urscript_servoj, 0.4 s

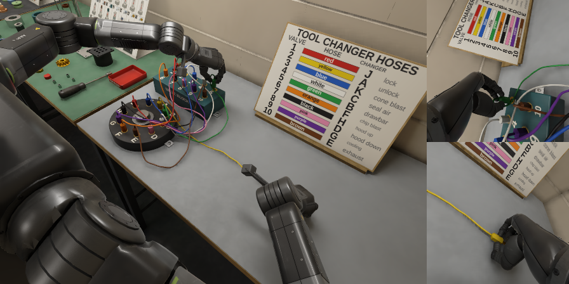R joints 27 70 -45 122 33 -66 64, 415 -338 -4, -1 0 -100, 98 -20 -1, 4, tips 17 33 106, 18 59 107, 7 45 62, -10 42 56, -22 42 51. L joints 88 32 -92 84 58 -45 13, 633 99 117, 33 15 -93, -68 72 -12, 6, tips 15 -35 124, 24 -58 126, 6 -54 125, -10 -43 56, -22 -42 51. Torso joints 314. Base. Camera 17 -406 645, 53 43 -73, 64 -77 0
servoj([0.4683, 1.2286, -0.7811, 2.1238, 0.5703, -1.1550, 1.1224]) # right
rq_move(245) # right
set_thumb([0.017, 0.033, 0.106]) # right
set_index([0.018, 0.059, 0.107]) # right
set_middle([0.007, 0.045, 0.062]) # right
set_ring([-0.010, 0.042, 0.056]) # right
set_little([-0.022, 0.042, 0.051]) # right
servoj([1.5325, 0.5617, -1.6029, 1.4654, 1.0210, -0.7858, 0.2222]) # left
rq_move(240) # left
set_thumb([0.015, -0.035, 0.124]) # left
set_index([0.024, -0.058, 0.126]) # left
set_middle([0.006, -0.054, 0.125]) # left
set_ring([-0.010, -0.043, 0.056]) # left
set_little([-0.022, -0.042, 0.051]) # left
set_torso([0.314])
set_base([0.000, 0.000, 0.0000])

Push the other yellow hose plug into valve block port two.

servoj([0.4686, 1.2265, -0.7819, 2.1218, 0.5692, -1.1553, 1.1216]) # right
rq_move(255) # right
set_thumb([0.018, 0.042, 0.101]) # right
set_index([0.019, 0.052, 0.104]) # right
set_middle([0.007, 0.044, 0.063]) # right
set_ring([-0.011, 0.043, 0.056]) # right
servoj([1.5175, 0.5578, -1.6057, 1.4568, 1.0043, -0.7728, 0.2257]) # left
rq_move(255) # left
set_thumb([0.017, -0.053, 0.118]) # left
set_index([0.022, -0.046, 0.122]) # left
set_middle([0.006, -0.046, 0.122]) # left
set_ring([-0.010, -0.044, 0.056]) # left
set_base([0.000, 0.000, -0.0001])
